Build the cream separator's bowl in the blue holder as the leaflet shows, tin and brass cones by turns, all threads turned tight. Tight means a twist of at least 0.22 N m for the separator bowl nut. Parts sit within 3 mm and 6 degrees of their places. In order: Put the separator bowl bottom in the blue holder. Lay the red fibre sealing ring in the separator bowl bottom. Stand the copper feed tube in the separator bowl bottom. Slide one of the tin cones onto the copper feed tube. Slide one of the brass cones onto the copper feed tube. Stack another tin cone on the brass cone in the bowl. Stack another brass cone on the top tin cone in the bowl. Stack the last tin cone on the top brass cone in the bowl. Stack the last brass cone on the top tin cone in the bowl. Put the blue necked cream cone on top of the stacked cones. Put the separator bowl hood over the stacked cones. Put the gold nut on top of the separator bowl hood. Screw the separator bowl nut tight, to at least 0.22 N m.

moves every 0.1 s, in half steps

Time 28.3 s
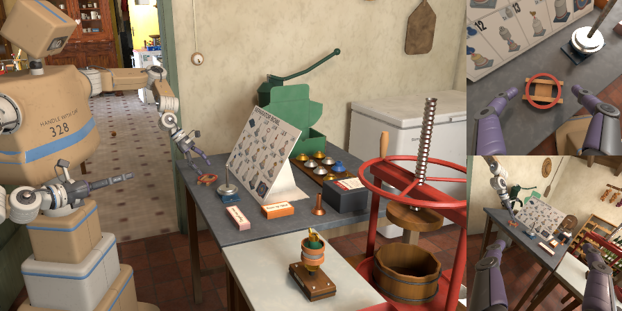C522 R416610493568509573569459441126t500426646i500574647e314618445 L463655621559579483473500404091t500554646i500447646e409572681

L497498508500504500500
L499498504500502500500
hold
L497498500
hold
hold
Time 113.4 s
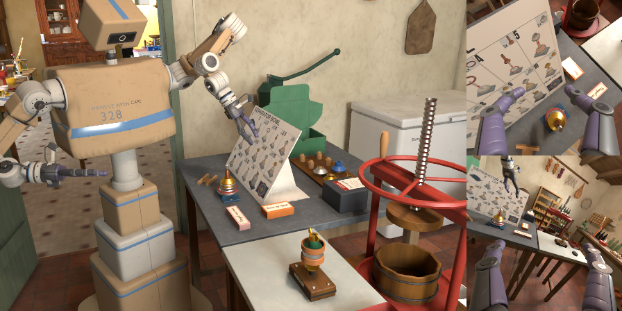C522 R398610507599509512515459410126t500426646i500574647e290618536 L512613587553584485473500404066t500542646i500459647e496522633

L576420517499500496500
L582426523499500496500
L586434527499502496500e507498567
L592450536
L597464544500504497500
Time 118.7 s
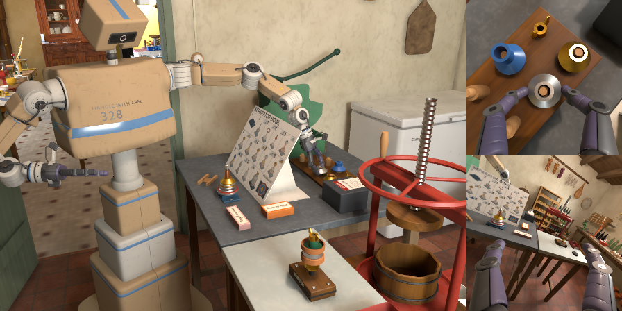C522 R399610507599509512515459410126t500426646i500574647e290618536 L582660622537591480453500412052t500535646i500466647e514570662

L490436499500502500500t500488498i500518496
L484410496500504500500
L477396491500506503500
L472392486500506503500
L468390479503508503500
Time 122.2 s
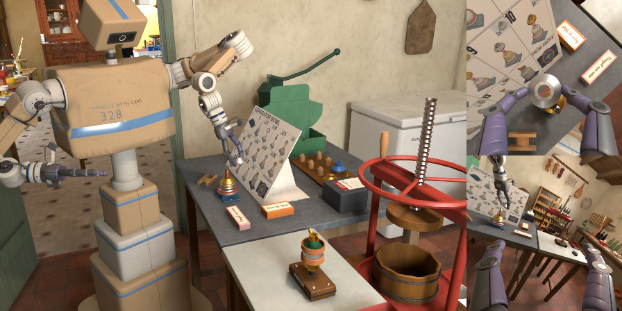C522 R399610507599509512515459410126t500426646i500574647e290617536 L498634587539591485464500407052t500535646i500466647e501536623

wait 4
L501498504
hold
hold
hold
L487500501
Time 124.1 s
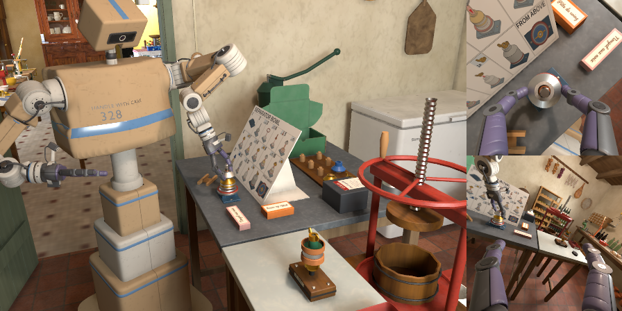C522 R399610507599509512515459410126t500426646i500574647e291617536 L487648585541590485464501407052t500535646i500466646e494548607

L500526503e494520489
L500512503e497508494
L500502503
hold
hold
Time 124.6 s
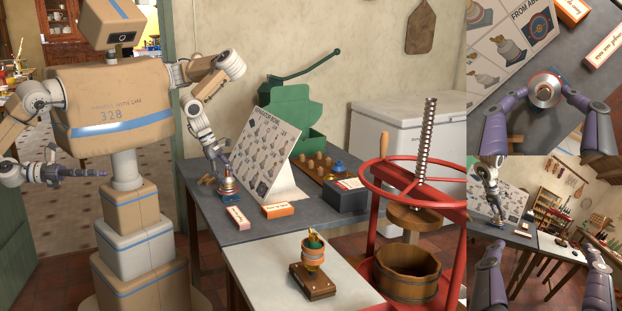C522 R399610507599509512515459410126t500426646i500574647e291617536 L487652585541590485464501407052t500535646i500466646e494551605

Lt500491498i500514497
Lt500497500i500505500
L500498503499500499500t500501500i500499500
Lt500503500i500497500
Lt500504500i500496500
hold
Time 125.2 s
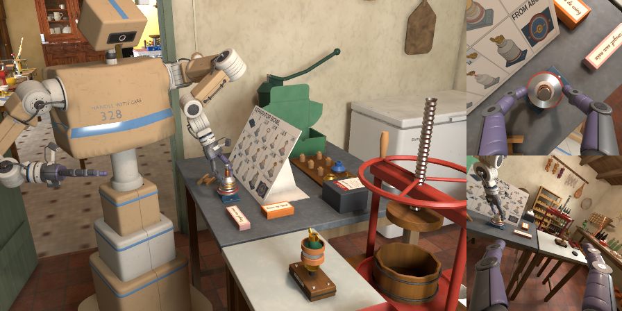C522 R399610507599509512515459410126t500426646i500574647e291617536 L487652585541590485464500407061t500540646i500462647e494551605

Li500497500
hold
L500494503t500502500i500497500
L503482503500502500500
L508466503499506499500
L524442502499516496500
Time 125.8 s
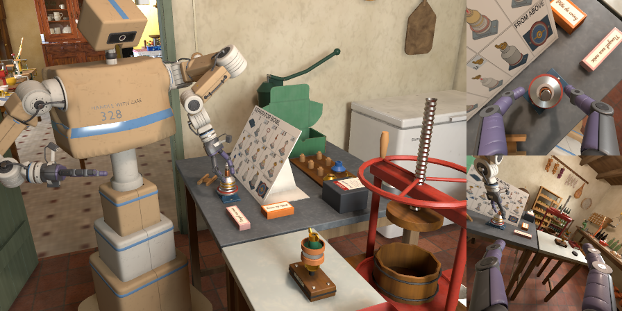C522 R399610507599509512515459410126t500426646i500574647e291617536 L489647585541590483461500408066t500542646i500459647e494548607

L541420502497524494500
L554410500497526494500
L561406502496526493500
L565406500496526493500
L565408500496526493500e523472629
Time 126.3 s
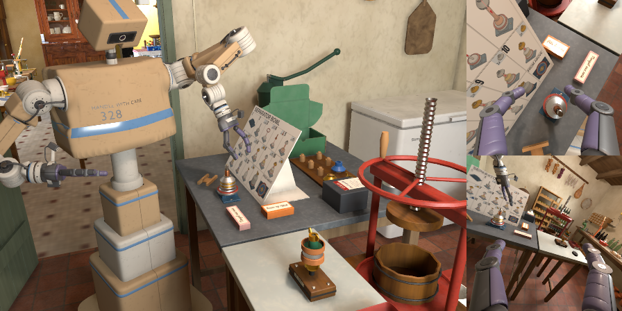C522 R399610507599509512515459410126t500426646i500574647e291617536 L504624584541586470441500420066t500542646i500459647e504534633

L568406500494526494500e513482630
L571410503494524494500
L575414510497524494500
L579420515497524494500
L585426523496522496500
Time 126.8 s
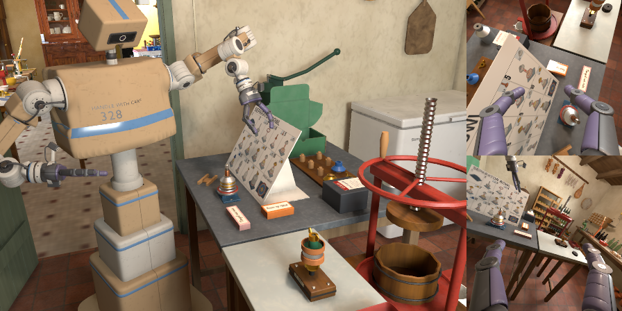C522 R399610507599509512515459410126t500426646i500574647e291618536 L523602586536584458425500434066t500542646i500459647e506534664

L585436532494518494500
L583450539496514496500
L572468541499510496500
L554480534499506496500
L531488520
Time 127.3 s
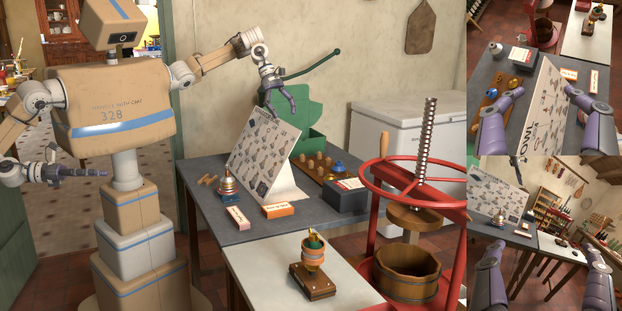C522 R399610507599509512515459410126t500426646i500574647e291618536 L542592594533581452418500442066t500542646i500459647e506541678

L514494511
L506496506501500499500
hold
hold
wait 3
L494496500
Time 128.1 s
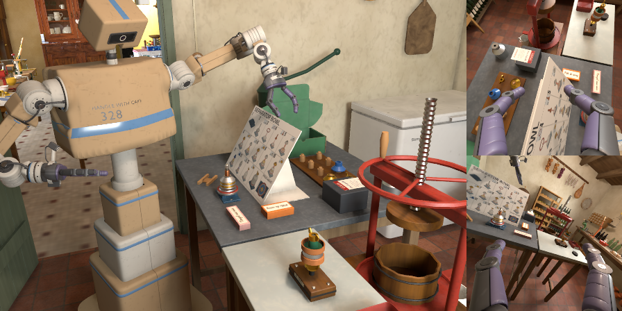C522 R399610507599509512515459410126t500426646i500574647e291618536 L543592595534581453418501442066t500542646i500459647e506542679

hold
hold
L499498501
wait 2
B506499500
B516498499
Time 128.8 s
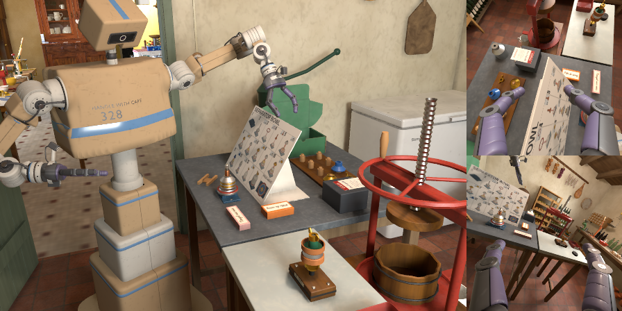C522 R399610507599509512515459410126t500426646i500574647e291618535 L543592595534581453418501442066t500542646i500459647e506542678

B526496499
B535495499
B540494499
B542494499
B540494499
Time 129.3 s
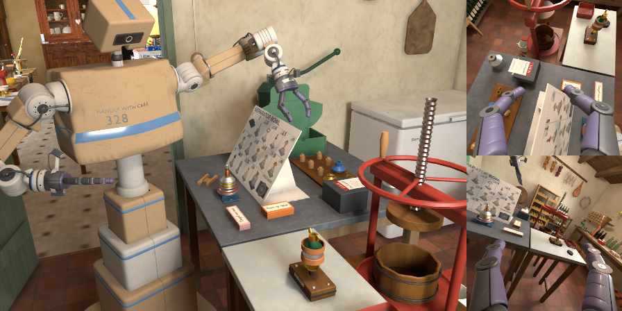C522 R409610491599509512515459410126t500426646i500574647e300618520 L553592578534581453418501443066t500542646i500459647e516542662

B535495500
B527496500
B517497500
hold
hold
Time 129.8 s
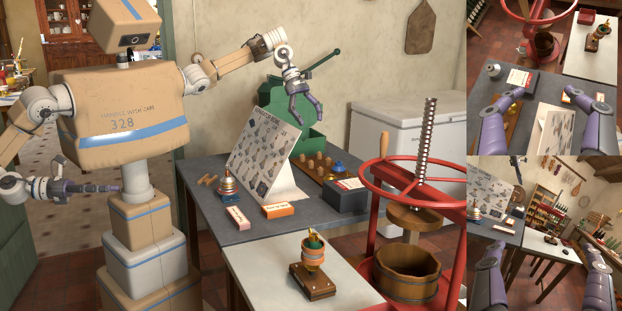C522 R415610481599509512515459410126t500426646i500574647e306618511 L560592567534581453418501443066t500542646i500459647e523542652

hold
hold
hold
hold
hold
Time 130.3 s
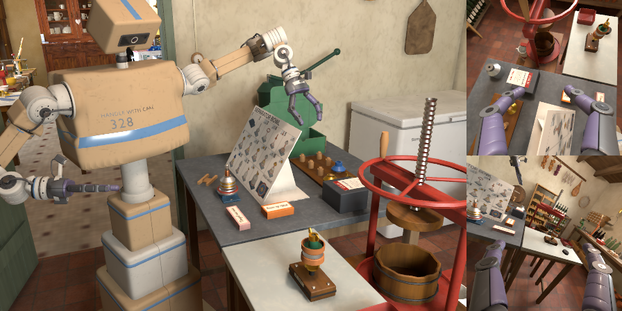C522 R415610481599509512515459410126t500426646i500574647e307618510 L559592568534581453418501443066t500542646i500459647e523542652

hold
L504504510500498500500
L514514520501494501500
L528528537503488503500
L539540554503482503500
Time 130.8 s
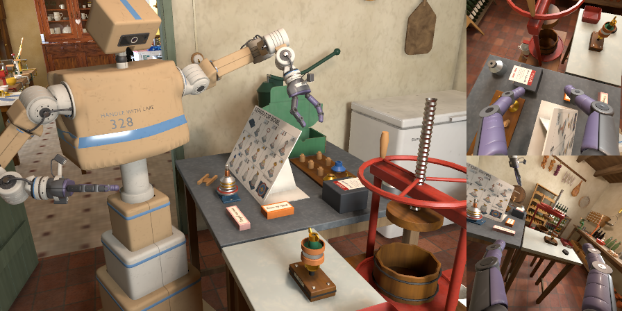C522 R415610481599509512515459410126t500426646i500574647e306618510 L563595572535582455421500439066t500542646i500459647e523544654

L546550564503478503500
L551554568503476503500
L551558565503476503500
L548562562503476503500
L542568557503478503500
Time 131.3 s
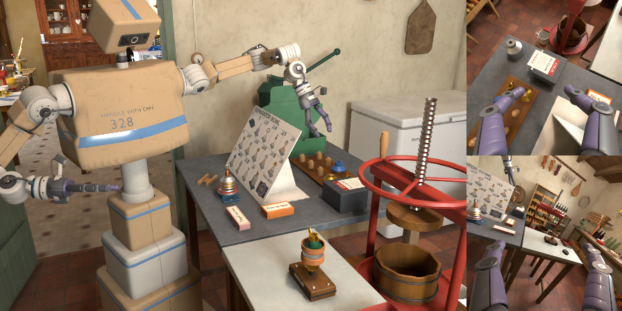C522 R415610481599509512515459410126t500426646i500574647e306618510 L576611588540585465435499424066t500542646i500459647e523554660

L537578551503482503500
L529586541501488501500
L524592535503490500500e503536506
L520596528503490500500
L517594526500492500500
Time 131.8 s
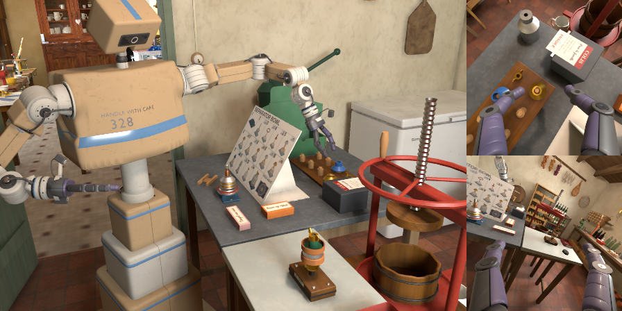C522 R415610481599509512515459410126t500426646i500574647e306618510 L584632599542586472444500417066t500542646i500459647e523562661

L514582520500494500500
L508568517500494500500
L504546510
L503526506
L500512503
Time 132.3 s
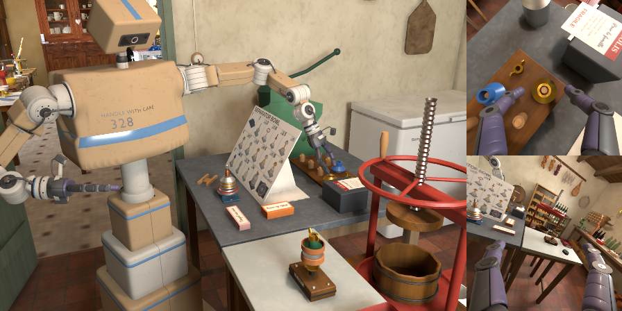C522 R415610481599509512515459410126t500426646i500574647e306618510 L588651603543587474448500414066t500542646i500459647e525565658

L499504501
hold
L499496501500498500500
hold
L497496500
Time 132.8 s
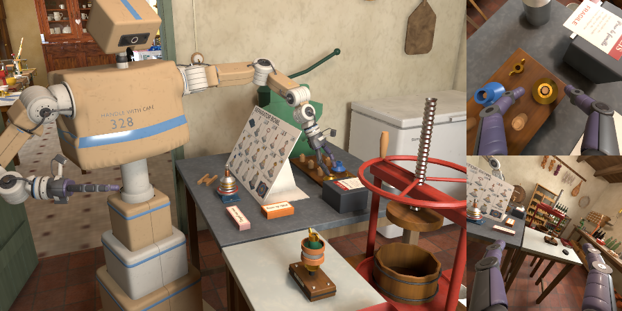C522 R415610481599509512515459410126t500426646i500574647e306618510 L588652603543587475449500414066t500542646i500459647e525566658

L497498500
L497508500
L497518500
L497532500
L497540500
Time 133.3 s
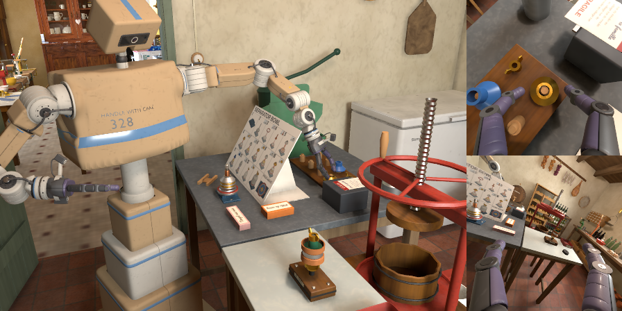C522 R415610481599509512515459410126t500426646i500574647e306618510 L588658603543587475449500414066t500542646i500459647e526567656

L497536503
L497524503e500516494
hold
L499500501
L499496499499502499500
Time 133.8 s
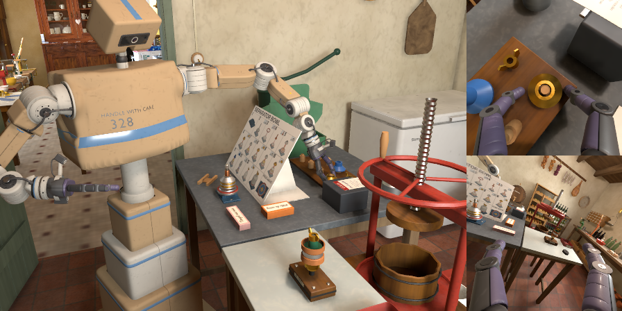C522 R415610481599509512515459410126t500426646i500574647e306618510 L588663603543587475449500414066t500542646i500459647e526570654

Lt500494500i500506500
Lt500498500i500503500
Lt500494499i500509499
Lt500495500i500505500
Li500505500
Lt500499500
Lt500495499i500510498
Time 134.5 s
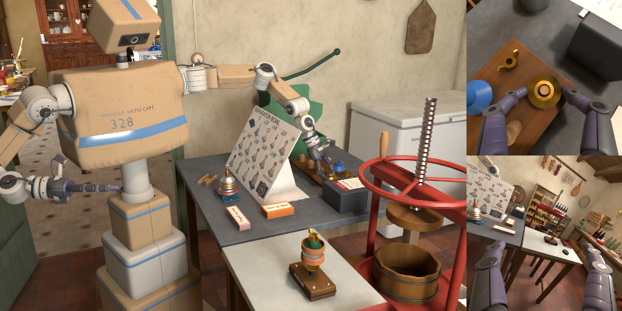C522 R415610481599509512515459410126t500426646i500574647e306618510 L588663603543586474448500414055t500536646i500465647e526570655

Lt500491498i500516496
L497494500t500489498i500517496
L497482500t500487498i500517497
L496464499
L492438491500502500500
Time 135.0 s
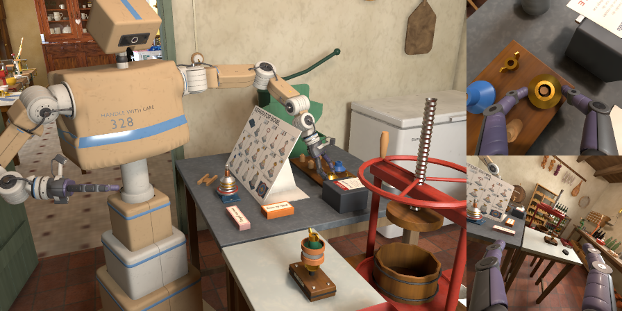C522 R415610481599509512515459410126t500426646i500574647e306618510 L588659603543586474448500414052t500535646i500467646e526569656

L486414483500506500500
R497498500 L482398473500508500500
L476396467501508499500
L475396463501506499500
L473394459499508499500
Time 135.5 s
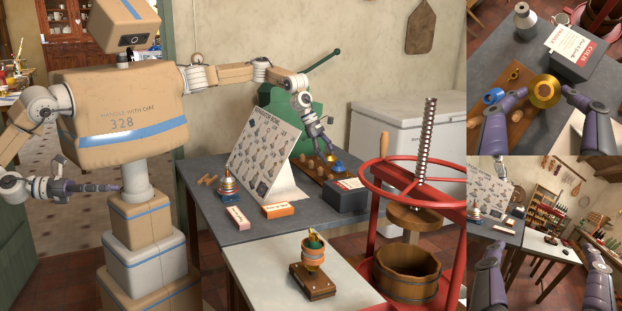C522 R415610481599509512515459410126t500426646i500574647e307618510 L583636596542586471443500418052t500535646i500466646e524564660

L471394456500508500500
L469398457500508500500
L463400457500506500500e507458473
L459400456500506500500e506450469
L452404455500508500500e503444466
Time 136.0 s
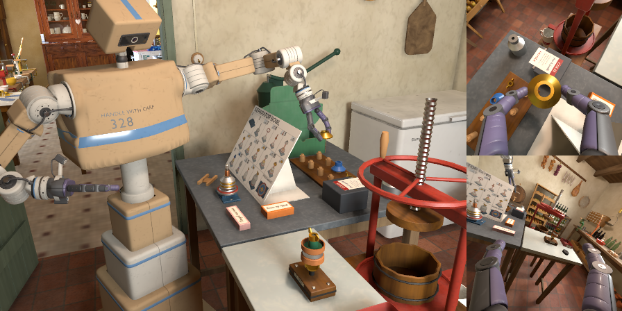C522 R415610481599509512515459410126t500426646i500574647e307618510 L575610585541585468438500421052t500535646i500466646e525554655

L448412456500508500500e499442467
L444426460500506500500e493440473
L445442467500506500500e490444479
L455460477e490458484
L470476487e494474489
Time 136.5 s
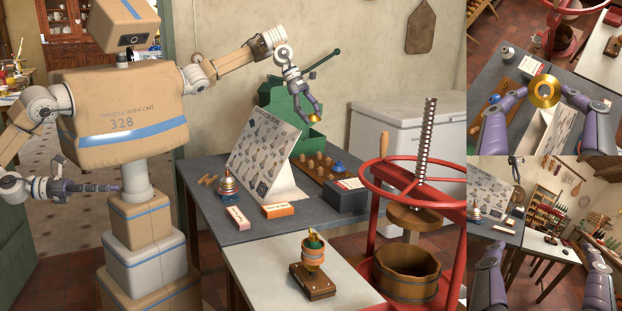C522 R415610481599509512515459410126t500426646i500574647e307618510 L562593575540585465434500425052t500535646i500466646e523541650

L484488493e496484493
L493494499501502501500e496488496
L496496501
hold
hold
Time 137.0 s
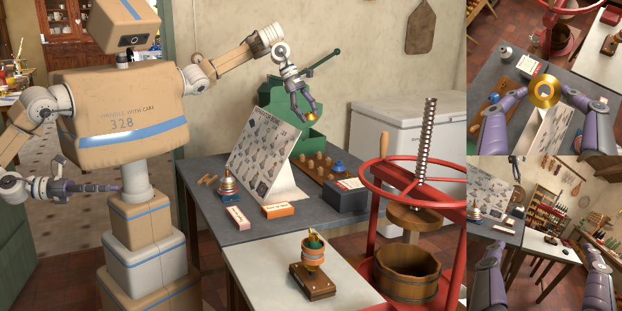C522 R415610481599509512515459410126t500426646i500574647e307618510 L560591574539585466433501426052t500535646i500466646e522538649

hold
hold
B492496506
B479489515
B466482525
L486490506499500499500 B457477533
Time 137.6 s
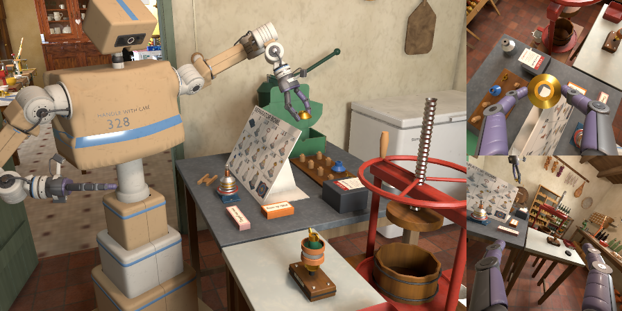C522 R411610485598509516518459411126t500426646i500574647e301618510 L553592584540586467436500423052t500535646i500466646e511539658

B451474537
B450473537
B455476533
B464481527
L503500497 B477489517
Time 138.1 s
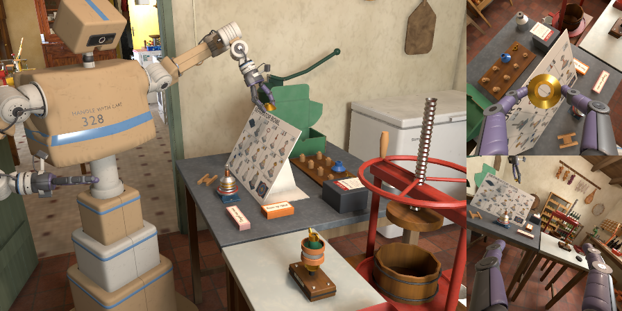C522 R397610496596508528529459414126t500426646i500574647e287618507 L526591612544585472446500416052t500535646i500466646e477538679

hold
hold
hold
hold
hold
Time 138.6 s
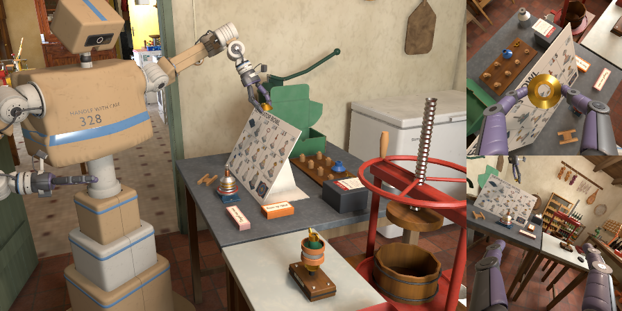C522 R398610497595509529530459414126t500426646i500574647e286618507 L525592614544586473447500415052t500535646i500466646e474538681

hold
hold
hold
hold
hold
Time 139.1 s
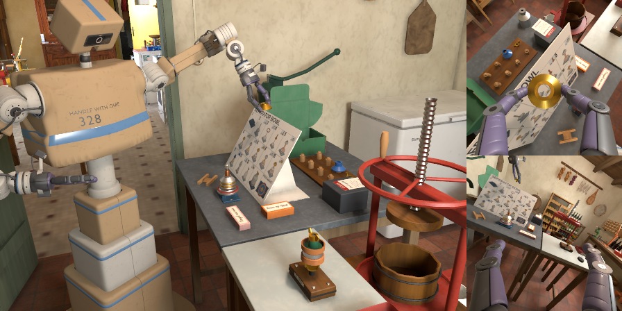C522 R397610497595509529530459414126t500426646i500574647e286618507 L524591614544585473447500415052t500535646i500466646e474538681

L490506496
L483520489
L473540476
L462556464500500503500
L454570459
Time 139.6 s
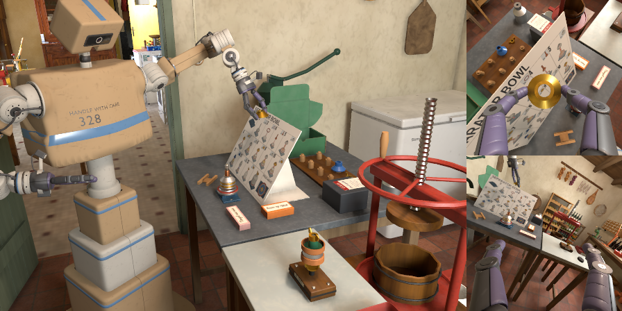C522 R397610497595509529530459414126t500426646i500574647e286618507 L519600609544586473447500415052t500535646i500466646e476540679

L449576454
L449578454499498501500
L449574454e522504442
L448576453500500503500e523506432
L451574456500500503500e522510428
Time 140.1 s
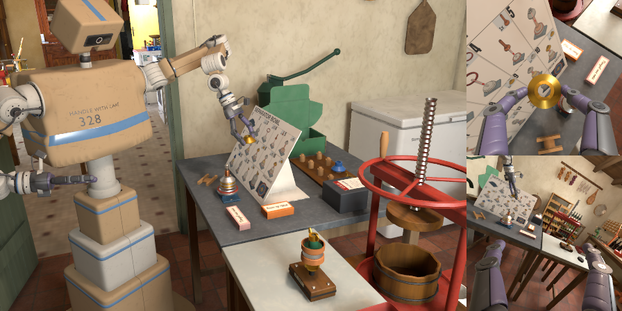C522 R397610497595509529530459414126t500426646i500574647e286618507 L508618598543586474448500414052t500535646i500466646e482542664

L458564460
L462556467499500501500
L473538479
L484520490
L493508496
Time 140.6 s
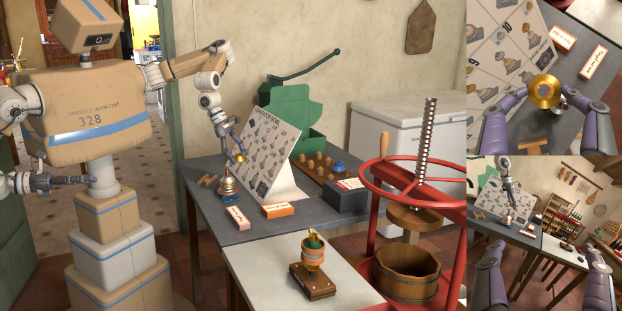C522 R397610497595509529530459414126t500426646i500574647e285618507 L499633589542587474448499414052t500535646i500466646e485545651

L496502499
hold
L499498501
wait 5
L500496503
hold
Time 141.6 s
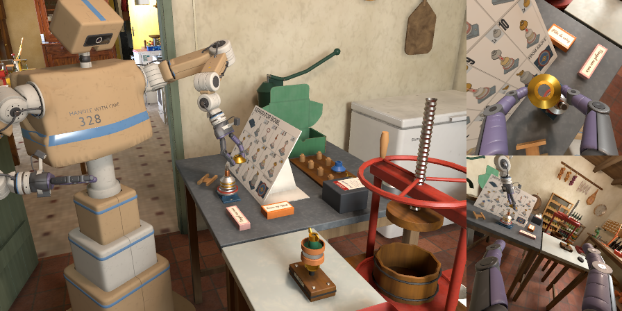C522 R397610497595509529530459414126t500426646i500574647e285618507 L498634589542587474448499414052t500535646i500466646e485546650

hold
L500498503
hold
L497498503
L487498499
L476498496
L459500490
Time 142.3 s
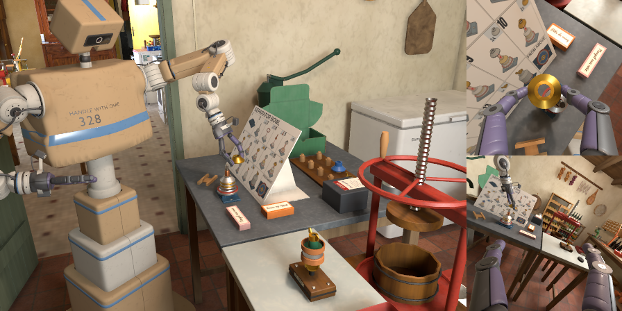C522 R397610497595509529530459414126t500426646i500574647e285618507 L496634588542587473448499414052t500535646i500466646e485545649

L449504486
L456514487
L472526491
L487540499
L497546503
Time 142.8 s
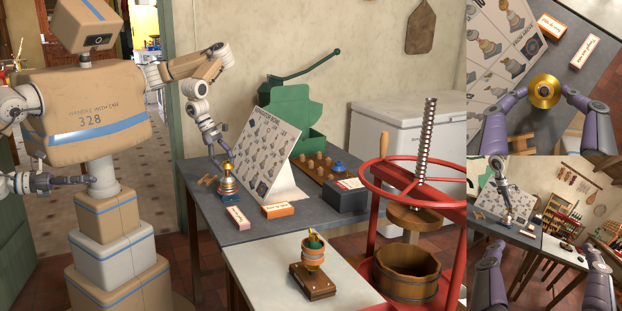C522 R397610497595509529530459414126t500426646i500574647e286618507 L487640585542587474448499414052t500535646i500466646e485548638

L499544504
L497540503
L499530501e506534494
L499522501e506532500
L500510503500500500500e504522504
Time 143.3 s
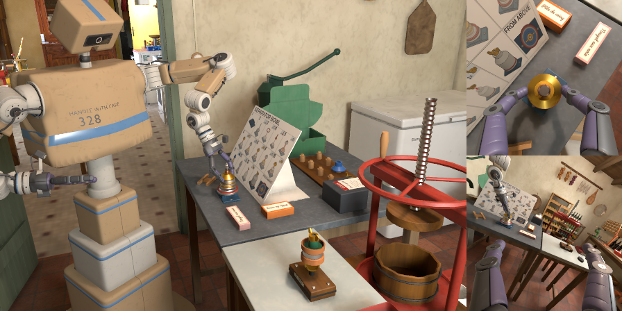C522 R397610497595509529530459414126t500426646i500574647e285618507 L487650585542587474448499414052t500535646i500466646e486557636

L499502504
hold
hold
Lt500491498i500513497
Lt500497500i500505500
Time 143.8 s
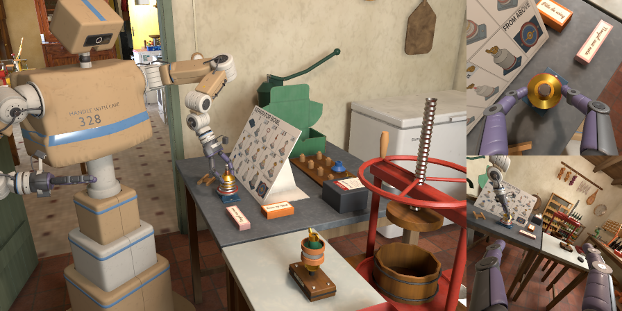C522 R397610497595509529530459414126t500426646i500574647e285618507 L487650585542587474448499414052t500535646i500466646e486558637

Lt500501500i500499500
Lt500503500i500497500
Lt500504500i500496500
hold
Li500497500
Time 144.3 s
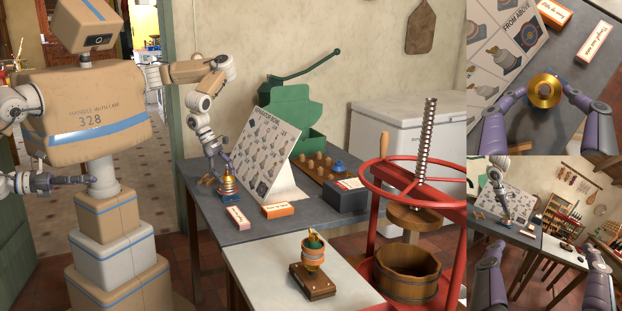C522 R397610497595509529530459414126t500426646i500574647e285618507 L487650585542587474448499414062t500540646i500461647e486558637

hold
L499496501t500503500i500497500
L500484503
L503466506499500499500t500502500
L511438514
L523414523499502496500
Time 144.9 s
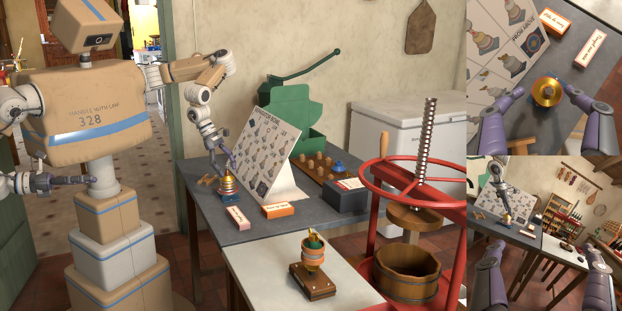C522 R397610497595509529530459414126t500426646i500574647e285618507 L489641587543586473448499414066t500542646i500459647e486553640

L534404534499502496500
L542408543499502496500
L552410550499502496500e481470606
L555414553499502496500e475480606
L558416553497502497500e471494599
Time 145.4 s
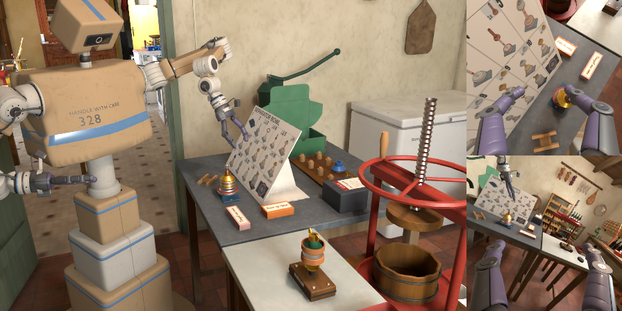C522 R397610497595509529530459414126t500426646i500574647e285618507 L502617599545584470446499416066t500542646i500459647e482543666

L556418554499502496500e471504588
L558420555499500496500e473506569
L559420554499498496500e473498555
L554426548499496496500e476490538
L546434544499494496500
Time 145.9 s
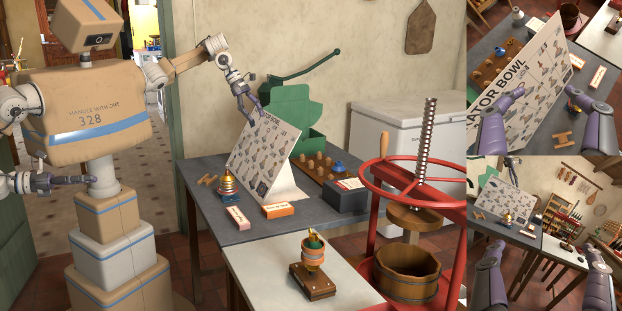C522 R397610497595509529530459414126t500426646i500574647e286618507 L517598612548582469447499416066t500542646i500459647e475544684

L531454531500494497500
L520470520
L510482510
L503490506
hold
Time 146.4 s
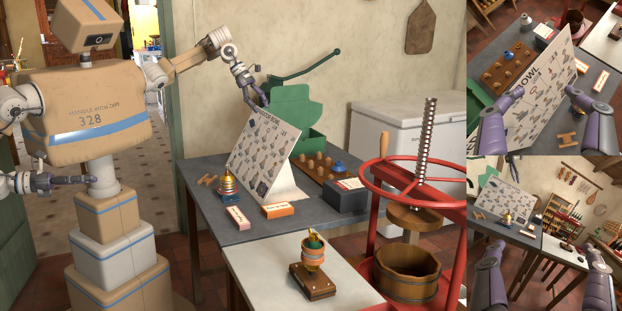C522 R397610497595509529530459414126t500426646i500574647e286618507 L521592616549582470448499414066t500542646i500459647e473543686

L499496501
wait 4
L497498500
hold
hold
hold
B502500500
B509502500
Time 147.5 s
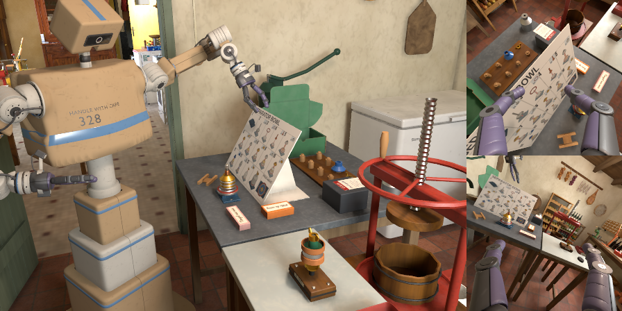C522 R397610497595509529530459414126t500426646i500574647e286618507 L522592616549582470448499414066t500542646i500459647e474543686

B518504500
B528507500
B535508501
B541510501
B545511501
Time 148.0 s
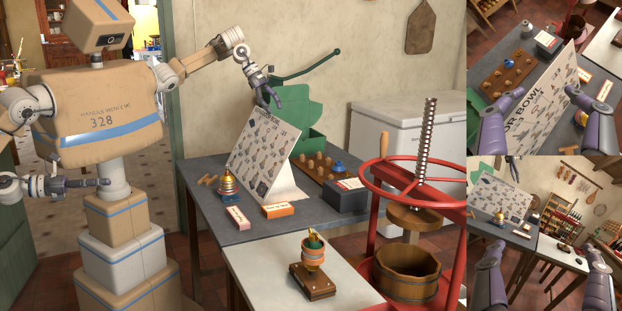C522 R411610490595509529530459414126t500426646i500574647e300618500 L535592609549582470449499414066t500542646i500459647e487543679

B546511500
B544510500
B542509501
B535508501
B528507500
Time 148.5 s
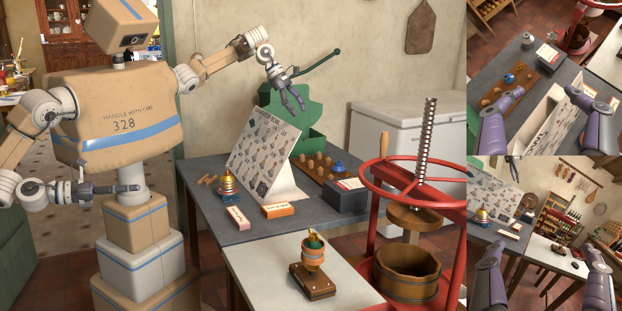C522 R432610480595509529530459414126t500426646i500574647e320618490 L556592599549582470449499414066t500542646i500459647e507543669

B518504500
L494496503 B509502500
hold
hold
hold
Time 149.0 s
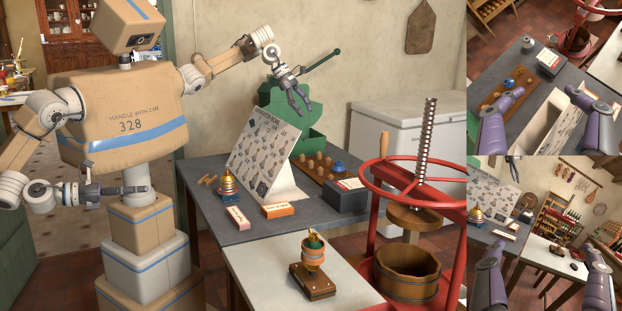C522 R436610478595509529530459414126t500426646i500574647e324618488 L560592597549582470449499414066t500542646i500459647e512543667

hold
L507508504500498500500
L513520513500496500500
L527540524500492500500
L539556534500490500500
